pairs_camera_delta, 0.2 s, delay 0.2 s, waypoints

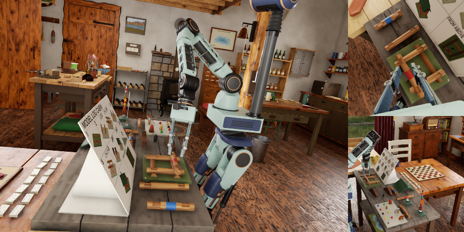R 10 138 975, -18 98 -9, -98 -17 13, 35. Base. Camera 457, 14 -96 -23

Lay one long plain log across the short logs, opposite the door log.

position x=-2 y=+6 z=-52 rotation rx=-3.7 ry=+25.2 rz=+6.4
